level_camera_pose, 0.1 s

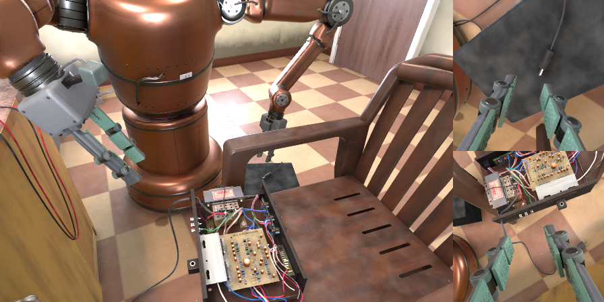R -177 304 380, 42 90 13, 11 9 -99, 45. L 160 711 938, -17 98 -12, 68 3 -73, 36. Camera 1006, -1 59 81, 100 1 0
R456576345542590513511509401045 L540678485483598488568503427036

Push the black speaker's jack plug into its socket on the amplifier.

L539679484484598485570500429036
